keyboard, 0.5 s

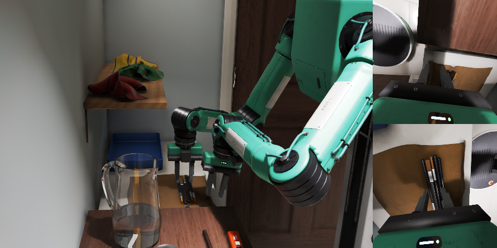R 6 578 1250, 0 100 0, 99 0 10, 33. L 99 560 1120, -17 99 -1, -98 -17 -11, 29. Base. Camera 618, 1 30 96, 100 -2 0

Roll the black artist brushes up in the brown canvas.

R> d39 r11 w61 x9 L> f3 w5 l6 x3
